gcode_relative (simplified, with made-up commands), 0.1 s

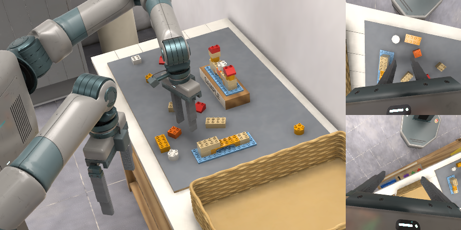R 494 -169 1039, 0 0 -100, 0 100 0, 128. L 500 317 830, 1 1 -100, -82 58 0, 50. Base. Camera 967 -985 1931, -29 74 -61, 95 27 -13

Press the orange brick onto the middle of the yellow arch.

T2 G91 G1 X-10.1 Y5.7 Z-6.3 A0.0 B0.0 C2.3 S50.5
